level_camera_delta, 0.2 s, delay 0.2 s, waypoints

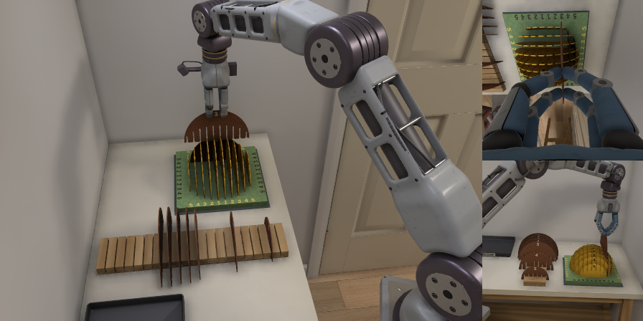R -63 658 997, -1 100 0, -13 0 99, 0, tips 18 -7 146, 18 6 146, -18 6 145, -18 -7 146. Base. Camera 854, 0 64 77, 100 0 0

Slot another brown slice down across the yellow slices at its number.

R500530500500500500501t500510496i501487494m501488495r500514493 B500500500
